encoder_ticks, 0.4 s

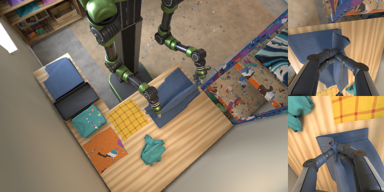R joints -14 -4 107 -15 -53 -159, 535 -136 103, 21 2 -98, -98 6 -21, 2, tips 0 -11 146, 12 7 146, -12 7 147. L joints 7 -5 125 11 -69 164, 511 249 197, 21 1 -98, 97 -16 21, 0, tips 0 8 144, 12 -4 146, -12 -4 145. Torso joints 694. Base. Camera 648 -438 1399, -21 22 -95, 56 83 7
1888,2001,3271,1872,1441,241,2,0,-11,146,12,7,146,-12,7,147,2123,1991,3468,2174,1263,3917,0,0,8,144,12,-4,146,-12,-4,145,694,0,0,2048

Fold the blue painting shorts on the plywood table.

1887,1999,3275,1870,1440,242,0,0,16,130,12,-13,136,-12,-14,136,2123,1989,3472,2175,1262,3916,0,0,-15,130,12,14,136,-12,13,136,694,-5,-1,2049
